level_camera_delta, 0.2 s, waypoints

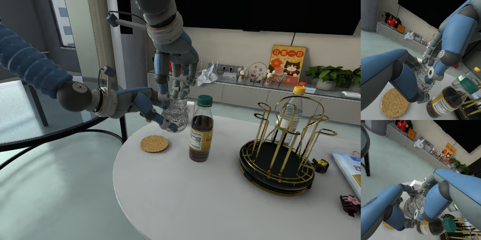R -15 224 577, 2 100 -3, 43 2 90, 71, tips 27 23 198, 42 118 199, 11 122 200, -19 69 90. L -14 303 572, 86 51 -6, -6 0 -100, 90, tips 26 -15 198, 41 -130 199, 10 -132 199, -19 -69 90. Camera 408, 2 48 88, 100 -4 0

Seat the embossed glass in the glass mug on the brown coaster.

R500501501500500500497t500500500i500500500r500500500 L499499501500500500485t502474498i499510499m500514497r500500500
